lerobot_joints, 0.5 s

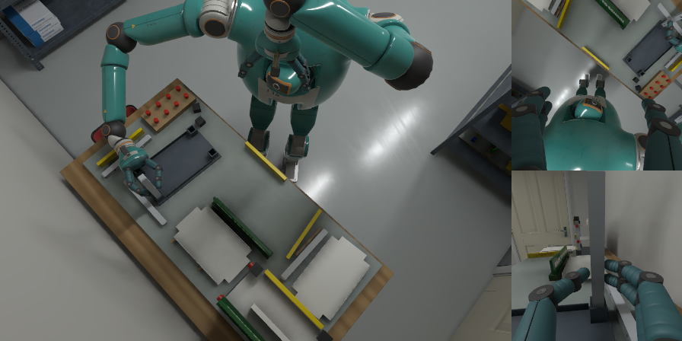R joints 17 76 -23 90 10 39 148, 527 -355 102, 69 72 2, 72 -69 3, 19, tips 0 -19 144, 12 18 145, -12 18 146. L joints 135 33 -55 82 -55 115 4, 302 -39 419, 1 0 -100, 0 -100 0, 126, tips 0 75 145, 12 -74 147, -12 -74 147. Torso joints 470. Base. Camera 774 -14 1092, -34 -4 -94, -16 99 1
{"right_j1.pos": 16.7, "right_j2.pos": 76.0, "right_j3.pos": -23.0, "right_j4.pos": 90.1, "right_j5.pos": 9.6, "right_j6.pos": 39.5, "right_j7.pos": 147.9, "right_grip.pos": 15, "right_thumb_x.pos": 0.0, "right_thumb_y.pos": -18.6, "right_thumb_z.pos": 144.4, "right_index_x.pos": 11.5, "right_index_y.pos": 18.2, "right_index_z.pos": 145.5, "right_middle_x.pos": -11.5, "right_middle_y.pos": 17.5, "right_middle_z.pos": 145.6, "left_j1.pos": 134.9, "left_j2.pos": 33.1, "left_j3.pos": -55.4, "left_j4.pos": 82.1, "left_j5.pos": -54.9, "left_j6.pos": 114.8, "left_j7.pos": 4.0, "left_grip.pos": 100, "left_thumb_x.pos": 0.0, "left_thumb_y.pos": 75.1, "left_thumb_z.pos": 145.4, "left_index_x.pos": 11.5, "left_index_y.pos": -74.0, "left_index_z.pos": 146.5, "left_middle_x.pos": -11.5, "left_middle_y.pos": -74.1, "left_middle_z.pos": 146.5, "t1.pos": 470.0, "forward.pos": 0.0, "left.pos": 0.0, "turn_left.pos": 0.0}

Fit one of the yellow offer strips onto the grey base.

{"right_j1.pos": 11.5, "right_j2.pos": 77.8, "right_j3.pos": -19.6, "right_j4.pos": 86.9, "right_j5.pos": 9.2, "right_j6.pos": 48.3, "right_j7.pos": 143.2, "right_grip.pos": 20, "right_thumb_x.pos": 0.0, "right_thumb_y.pos": -21.9, "right_thumb_z.pos": 145.1, "right_index_x.pos": 11.5, "right_index_y.pos": 20.4, "right_index_z.pos": 146.5, "right_middle_x.pos": -11.5, "right_middle_y.pos": 19.9, "right_middle_z.pos": 146.6, "left_j1.pos": 134.9, "left_j2.pos": 33.1, "left_j3.pos": -55.4, "left_j4.pos": 82.0, "left_j5.pos": -55.0, "left_j6.pos": 114.8, "left_j7.pos": 3.9, "left_grip.pos": 100, "left_thumb_x.pos": 0.0, "left_thumb_y.pos": 75.1, "left_thumb_z.pos": 145.4, "left_index_x.pos": 11.5, "left_index_y.pos": -74.0, "left_index_z.pos": 146.5, "left_middle_x.pos": -11.5, "left_middle_y.pos": -74.1, "left_middle_z.pos": 146.5, "t1.pos": 469.9, "forward.pos": 0.0, "left.pos": 0.3, "turn_left.pos": 0.0}
